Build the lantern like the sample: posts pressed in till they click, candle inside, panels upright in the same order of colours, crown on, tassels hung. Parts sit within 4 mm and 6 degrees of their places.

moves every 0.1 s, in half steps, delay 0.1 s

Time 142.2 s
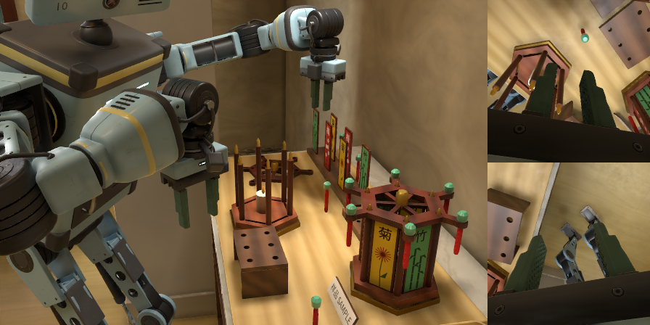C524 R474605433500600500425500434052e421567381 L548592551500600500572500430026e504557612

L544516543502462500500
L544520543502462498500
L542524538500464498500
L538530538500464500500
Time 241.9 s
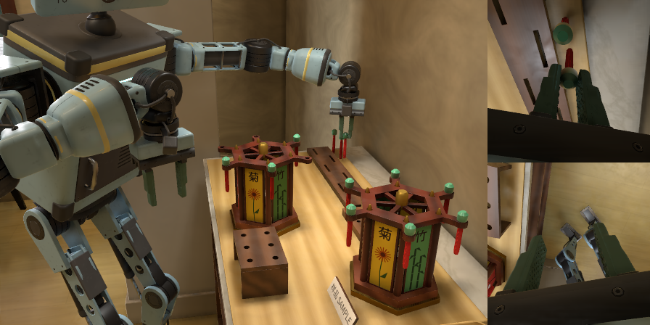C524 R457605454500600500416500446052e396566409 L582639624500600500596500472018e507572640

L490392478
L488392470
L482400462
L479404450
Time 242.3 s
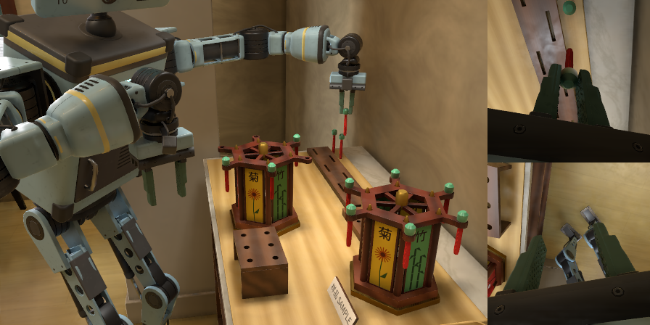C524 R457605454500600500416500446052e396567409 L580616620500600500596500472018e506563643

L473412438
L469422428
L465434418
L461446410
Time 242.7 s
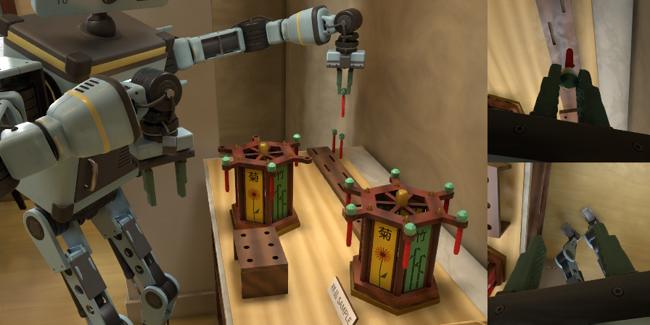C524 R457605454500600500416500446052e396567409 L574597607500600500596500472018e506557642

L459458406e508476476
L457468401
L455480399
L455490397
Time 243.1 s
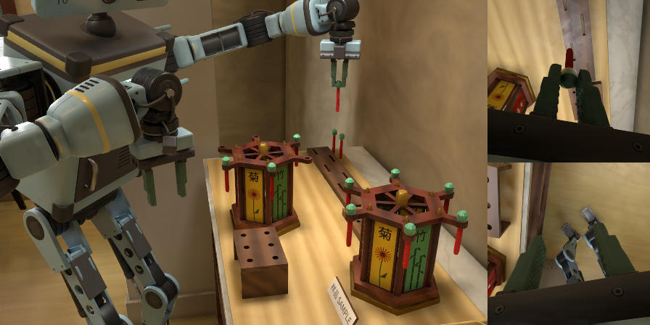C524 R457605454500600500416500446052e396567409 L565587588500600500596500472018e508552636

L455496397
L455498395
L455500397e517484444
L455502397
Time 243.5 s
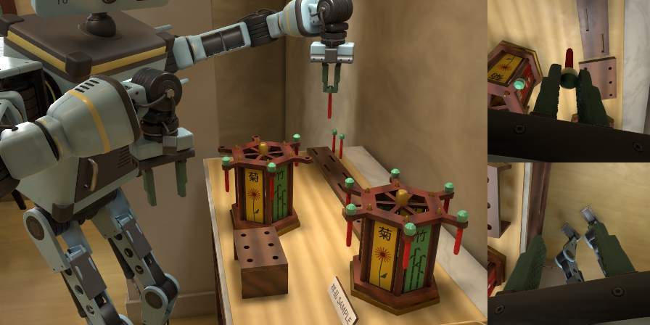C524 R457605454500600500416500446052e396567409 L555585566500600500596500472018e512551627

L455502397
L455504397
L455504397
L455506399
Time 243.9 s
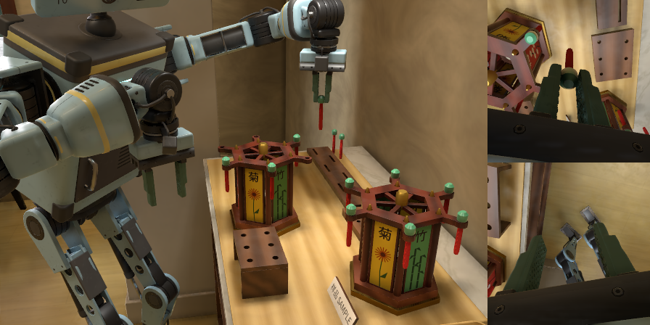C524 R457605454500600500416500446052e396567409 L545586544500600500596500472018e515548613

L457510405
L463514416
L477522446
L488528474
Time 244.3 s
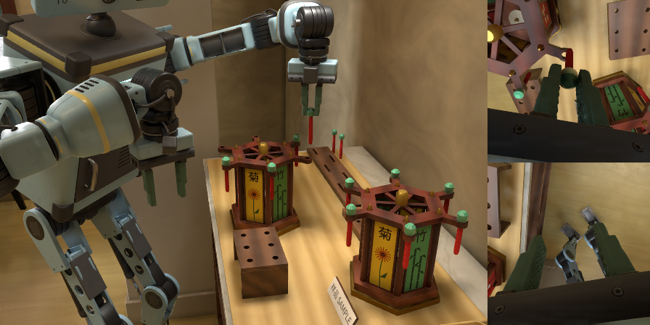C524 R457605453500600500416500446052e396567409 L535588524500600500596500472018e516548597

L498520492
L500506500e500496498
L500500500
hold
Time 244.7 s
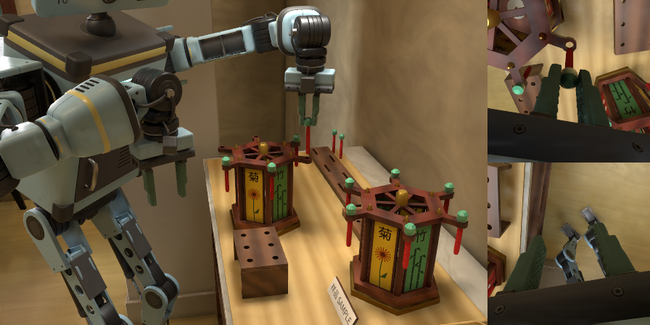C524 R457605454500600500416500446052e396567409 L534592520500600500596500472018e516549595

hold
hold
L502504504
L502508504
L502510504
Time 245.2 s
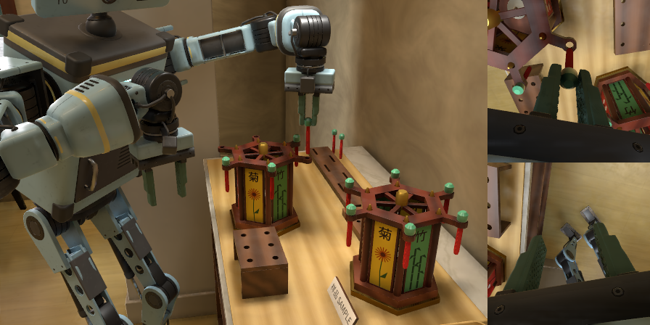C524 R457605454500600500416500446052e396567409 L534592520500600500596500472018e516549595

L500512502
L500514500
L500514500
L500512500
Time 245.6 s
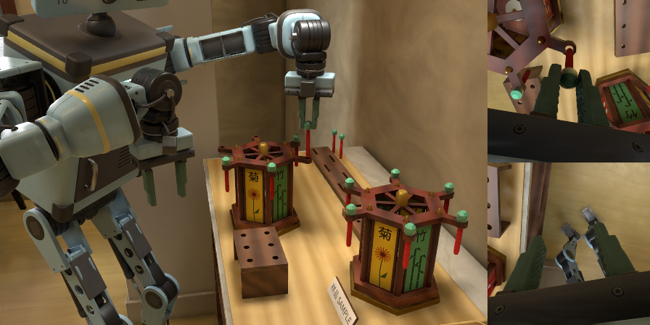C524 R457605454500600500416500446052e396567409 L534595521500600500596500472018e516551596

L500510500
L500506500
hold
hold
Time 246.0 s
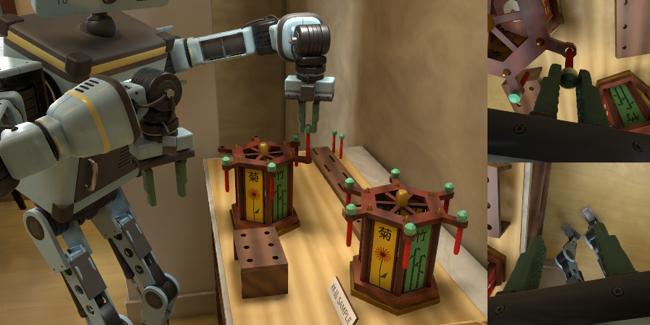C524 R457605454500600500416500446052e396567409 L534597521500600500596500472018e516552596

L500522500
L500544500
L500556500
L500556500
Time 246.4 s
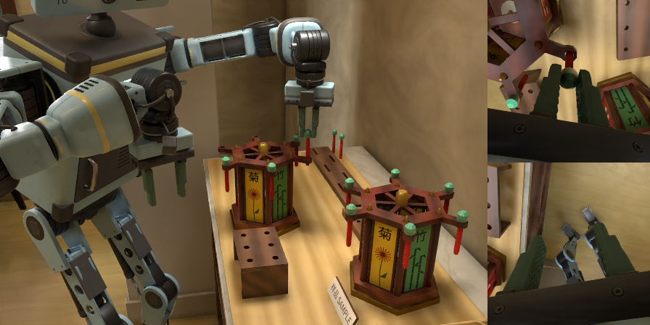C524 R457605454500600500416500446052e396567409 L534601521500600500596500472018e517554596

L500552500
L500544500
L500526500500500498500
hold
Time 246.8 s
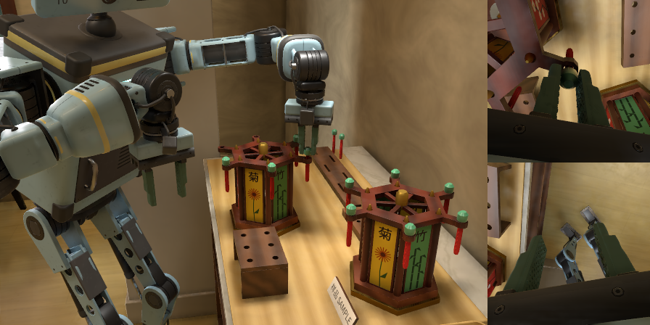C524 R457605454500600500416500446052e396567409 L534612521500600500596500472018e517559596

hold
hold
L500500500500500500516
hold
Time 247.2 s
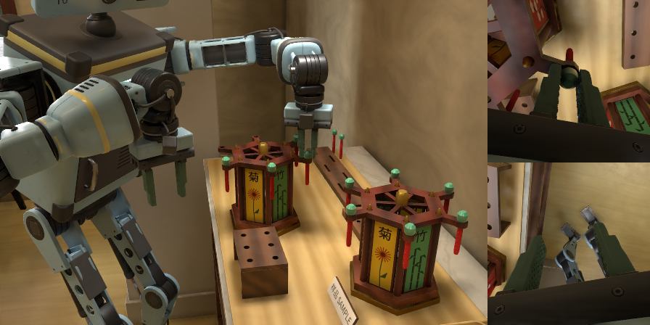C524 R457605454500600500416500446052e396567409 L534614521500600500596500472018e517560597

hold
hold
L500486500
L500464500
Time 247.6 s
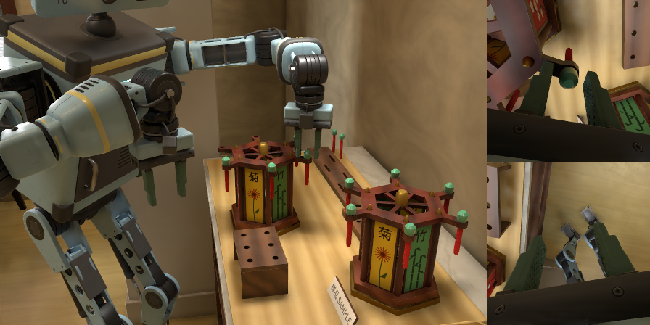C524 R457605454500600500416500446052e396567409 L534614521500600500596500472034e517560597

L506454514
L516464540500496500500
L527478568500494500500e497486558
L537488588500494502500
